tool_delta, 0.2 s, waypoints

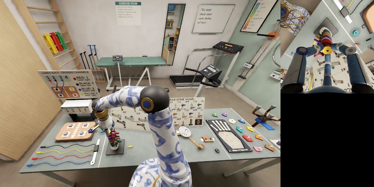R -218 601 353, -1 100 0, -32 -1 95, 23, tips 0 -19 146, 17 10 146, -16 11 145. Base. Camera 852, 0 61 79, 100 0 0

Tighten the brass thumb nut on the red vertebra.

R498499500499500545500t500500499i500502500m498501500
